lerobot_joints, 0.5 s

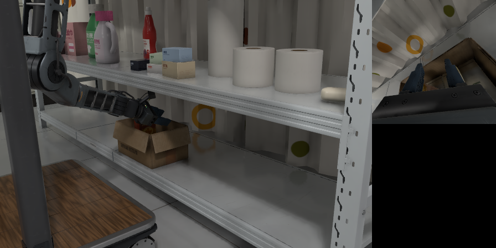R joints -19 -21 -9 90 -81 -21 -65, 689 145 263, 91 9 -40, -11 -89 -45, 48. Torso joints 23. Camera -89 -991 631, 59 76 -28, 78 -62 -2
{"j1.pos": -18.6, "j2.pos": -20.7, "j3.pos": -9.0, "j4.pos": 90.3, "j5.pos": -80.6, "j6.pos": -21.5, "j7.pos": -65.0, "grip.pos": 51, "t1.pos": 22.5}

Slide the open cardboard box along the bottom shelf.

{"j1.pos": -22.8, "j2.pos": -18.7, "j3.pos": -19.2, "j4.pos": 84.1, "j5.pos": -107.0, "j6.pos": -45.2, "j7.pos": -31.3, "grip.pos": 51, "t1.pos": 22.6}
